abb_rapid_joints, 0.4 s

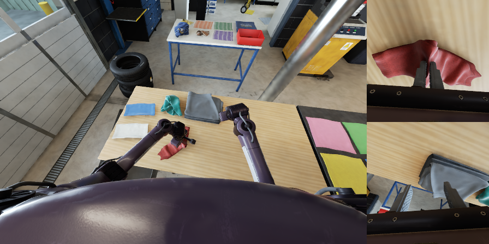R joints 0 14 -7 106 -2 -75 1, 543 -259 1034, 49 -14 -86, -14 96 -23, 60. L joints 19 9 -42 73 -53 -70 147, 441 22 883, 10 -2 -99, -82 56 -10, 6. Torso joints 945. Base. Head 0 58. Camera 124 -1 1641, 53 0 -85, 0 -100 0
T_ROB_R: MoveAbsJ [-0.5,13.8,-7.2,105.7,-1.9,-75.2,1.0], vmax, fine, tool0;
T_ROB_R: g_MoveTo 60.0;
T_ROB_L: MoveAbsJ [19.5,8.6,-41.5,73.4,-52.5,-69.6,146.9], vmax, fine, tool0;
T_ROB_L: g_MoveTo 6.4;
Set_torso [945.0];
Set_base [0.0,0.0,0.0];
Set_head [0.1,57.9];

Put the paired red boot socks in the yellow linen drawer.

T_ROB_R: MoveAbsJ [-0.5,13.8,-7.3,105.7,-1.8,-75.2,1.0], vmax, fine, tool0;
T_ROB_L: MoveAbsJ [13.9,11.0,-37.2,88.8,-55.8,-76.0,149.0], vmax, fine, tool0;
Set_base [-0.2,-0.1,0.0];
